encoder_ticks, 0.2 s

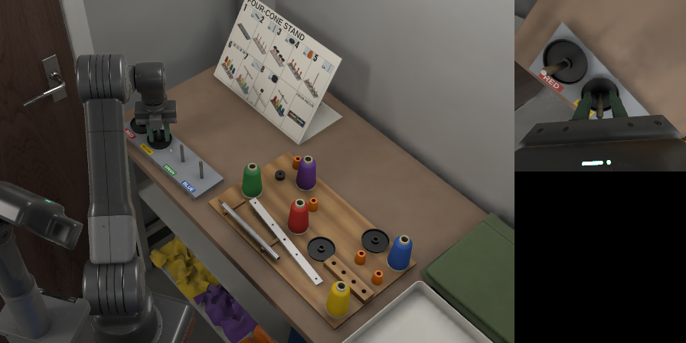R joints -20 52 71 0 56 0, 630 143 35, 0 0 -100, 35 -94 0, 33. Torso joints 418. Base. Camera -595 -490 1469, 63 18 -76, 28 -96 1
1816,2643,2860,2050,2686,2049,33,418,0,0,2048

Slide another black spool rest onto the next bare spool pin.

1816,2621,2855,2050,2713,2049,33,418,0,0,2048
